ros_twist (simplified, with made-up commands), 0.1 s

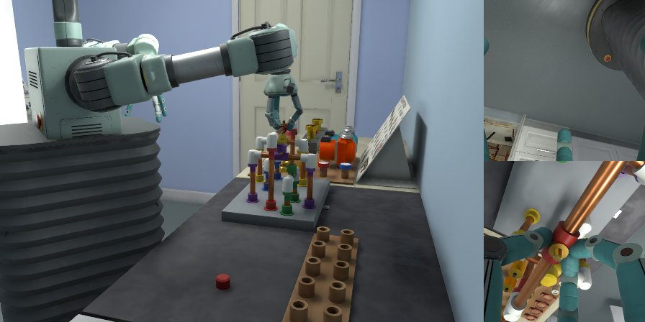R 546 -197 230, 4 -3 -100, -65 76 -5, 14, tips 0 -21 146, 6 11 141, -6 11 142. L 334 302 216, 0 0 -100, 0 -100 0, 142, tips 0 82 147, 71 -41 147, -71 -41 147. Base. Camera -196 -1165 441, 51 82 -25, 85 -53 0

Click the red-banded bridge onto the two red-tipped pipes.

right_twist: {linear: {x: -0.001, y: 0.000, z: -0.050}, angular: {x: 0.00, y: 0.00, z: 0.00}}
right_gripper: {position: 0.013}
right_thumb: {thumb_x: 0.000, thumb_y: 0.010, thumb_z: -0.010}
right_index: {index_x: -0.010, index_y: -0.010, index_z: -0.020}
right_middle: {middle_x: 0.010, middle_y: -0.010, middle_z: -0.020}
left_twist: {linear: {x: 0.000, y: 0.000, z: 0.000}, angular: {x: 0.00, y: 0.00, z: 0.00}}
left_gripper: {position: 0.142}
left_thumb: {thumb_x: 0.000, thumb_y: 0.000, thumb_z: 0.000}
left_index: {index_x: 0.000, index_y: 0.000, index_z: 0.000}
left_middle: {middle_x: 0.000, middle_y: 0.000, middle_z: 0.000}
cmd_vel: {linear: {x: 0.000, y: 0.000}, angular: {z: 0.00}}
